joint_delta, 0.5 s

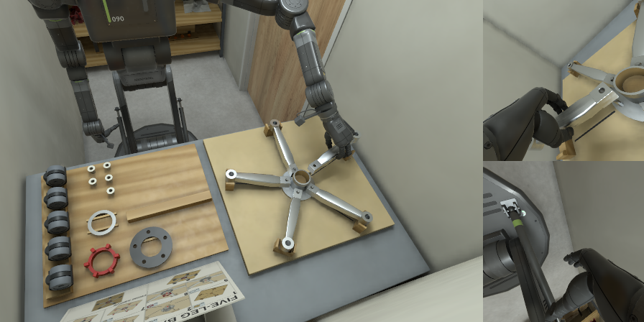R joints -21 5 -3 56 6 -65 60, -42 -210 488, -65 53 -54, 3 -69 -72, 96, tips 15 -12 123, 21 106 124, 4 106 125, -12 107 122, -28 104 102. L joints 85 61 -106 65 52 -38 45, 584 579 946, 5 27 -96, -94 -31 -14, 28, tips 15 -24 124, 24 -67 125, 6 -67 125, -10 -42 56, -22 -42 51. Torso joints 365. Base. Camera 1029 0 1776, -49 25 -84, 30 95 11

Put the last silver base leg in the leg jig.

Rt500500500i500500500m500500500r500500500l500500500 L488486501472541505467485t502476493i498512497m500510496r500500501l501501501 B500500500
